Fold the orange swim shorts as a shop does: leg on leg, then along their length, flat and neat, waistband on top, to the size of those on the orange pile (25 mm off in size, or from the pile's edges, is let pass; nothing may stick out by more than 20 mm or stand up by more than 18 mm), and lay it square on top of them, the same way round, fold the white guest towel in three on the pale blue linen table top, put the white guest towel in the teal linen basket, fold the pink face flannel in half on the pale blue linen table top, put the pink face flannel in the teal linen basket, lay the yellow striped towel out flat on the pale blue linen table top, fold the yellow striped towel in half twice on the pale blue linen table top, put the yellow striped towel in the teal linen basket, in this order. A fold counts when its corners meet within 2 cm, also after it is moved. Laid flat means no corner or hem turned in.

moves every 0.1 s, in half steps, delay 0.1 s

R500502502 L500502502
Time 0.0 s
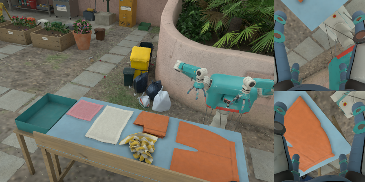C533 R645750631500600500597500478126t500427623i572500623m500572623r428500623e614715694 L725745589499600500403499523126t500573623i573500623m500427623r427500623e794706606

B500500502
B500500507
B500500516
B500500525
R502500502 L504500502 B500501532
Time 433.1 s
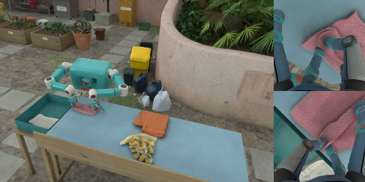C533 R366818664507597525473526407000t500507619i576500622m500518621r424500622e306773701 L423818652507597525474526407000t500518621i575500622m500505623r425500622e485770676

hold
L498500506
R506500512
hold
hold
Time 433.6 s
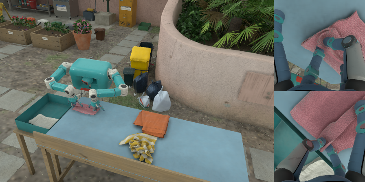C533 R366818664507597525473526407000t500507619i576500622m500518621r424500622e306773701 L423818652507597525474526407000t500518621i575500622m500505623r425500622e486770676

hold
L498500506
R504496510500496500500 L498496504
R504494508502496500500 L496494502502502500500
R504494504 L494492500
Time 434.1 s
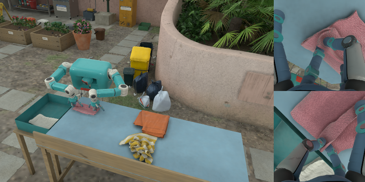C533 R366818664507597525473526407000t500507619i576500622m500518621r424500622e306773701 L423818652507597525474526407000t500518621i575500622m500505623r425500622e485769676

R504494504502496500500 L492490496504502500500e447498484
R504494504504496498500 L492490496504502500500e445492484
R504494504504494498500 L492492496502502500500e445498484
R506496506 L492496496502502500500e443508484
R508498508502494498500 L492498496504504500500
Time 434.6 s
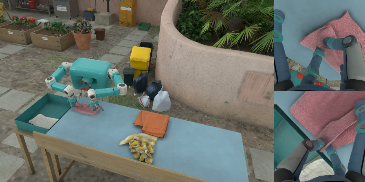C533 R365817662508596528473530408000t500507619i576500622m500518621r424500622e308772701 L421815649508596528474529408000t500518621i575500622m500505623r425500622e482766675

R506498508502494498500 L490500498504504498500
R506502510504492498500 L490506500504504498500
R508502512 L490508502504506498500
R512504514502490500500 L490508504504506500500e433510484
R512506516502488500500 L488508504504506500500e434506486
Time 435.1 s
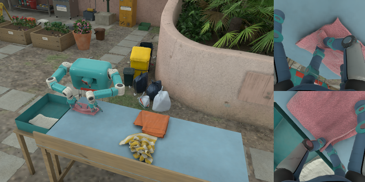C533 R365817659509594532473533409000t500507619i576500622m500518621r424500622e310772700 L420816645510594532474533409000t500518621i575500622m500505623r425500622e477766674

R513506518502488498500 L490510506504508500500e436512488
R515506520502488498500 L490512510e434518486
R517506521 L490512514502508498500
R517504523500488498500 L491512518
R517502525 L491512520502510500500
